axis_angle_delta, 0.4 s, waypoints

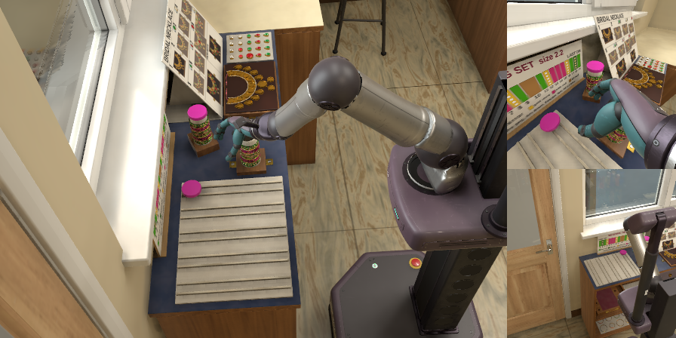R 578 -215 134, 56 14 -82, 34 -94 7, 67, tips 15 6 125, 23 88 125, 6 88 125, -10 40 66, -21 39 59. Base. Camera 451 798 1297, 3 -62 -78, -100 3 -6

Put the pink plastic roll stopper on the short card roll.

position: 8.7 5.2 -5.0; rotation: -0.01 -0.01 1.00 11.7; gripper: 6.7; thumb: 0.0 0.0 0.0; index: 0.0 0.0 0.0; middle: 0.0 0.0 0.0; ring: 0.0 0.0 0.0; little: 0.0 0.0 -0.1
